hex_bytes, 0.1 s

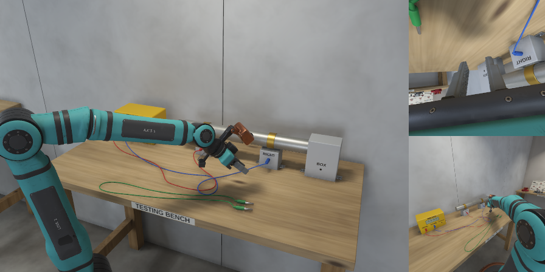R 133 661 1137, 70 69 18, -25 -1 97, 29. Camera 761, -1 42 91, 100 1 0

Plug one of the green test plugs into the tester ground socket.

86B7917C58A98008A4BBF
